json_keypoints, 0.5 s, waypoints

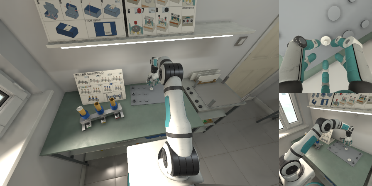R 739 -90 100, 0 0 -100, 99 -13 0, 52, tips 0 -34 146, 32 -11 146, 20 27 146, -20 28 146, -32 -10 147. Base. Camera 21 173 817, 65 -12 -75, -18 -98 0
{"arm": {"points": [738.7, -90.1, 219.9, 703.4, -85.0, 99.8, 774.5, -94.6, 99.9], "thumb": [0.0, -33.6, 146.4], "index": [31.9, -10.7, 146.3], "middle": [20.1, 27.4, 146.3], "ring": [-19.9, 27.5, 146.3], "little": [-32.0, -10.3, 146.7]}, "base": [0.0, 0.0, 0.000]}

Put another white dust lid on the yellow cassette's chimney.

{"arm": {"points": [739.1, -88.3, 143.4, 703.7, -84.4, 23.3, 774.5, -94.0, 23.4], "thumb": [0.0, -33.5, 146.6], "index": [31.6, -10.6, 146.4], "middle": [20.3, 27.4, 146.3], "ring": [-19.6, 27.4, 146.3], "little": [-31.5, -10.3, 146.7]}}
